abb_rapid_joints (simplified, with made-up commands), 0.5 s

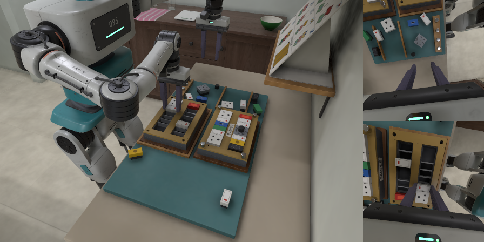R joints 80 12 -85 109 -98 95 5, 340 15 77, 1 1 -100, -100 -3 -1, 44. L joints 95 70 -84 117 96 -99 -41, 385 322 160, 0 1 -100, -100 -3 0, 50. Torso joints 353. Base. Camera 683 -689 658, -30 71 -64, 92 39 0
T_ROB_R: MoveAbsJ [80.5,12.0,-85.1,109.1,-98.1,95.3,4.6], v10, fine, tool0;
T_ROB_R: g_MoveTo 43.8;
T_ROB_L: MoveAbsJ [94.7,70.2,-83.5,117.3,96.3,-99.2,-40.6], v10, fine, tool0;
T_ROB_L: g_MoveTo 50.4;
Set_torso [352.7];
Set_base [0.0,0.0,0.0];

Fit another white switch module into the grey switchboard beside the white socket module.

T_ROB_R: MoveAbsJ [80.7,12.0,-85.0,109.0,-97.5,95.6,4.5], v10, fine, tool0;
T_ROB_R: g_MoveTo 55.8;
T_ROB_L: MoveAbsJ [94.8,70.1,-83.4,117.2,96.5,-99.4,-40.6], v10, fine, tool0;
Set_torso [351.8];
Set_base [0.0,0.1,0.0];
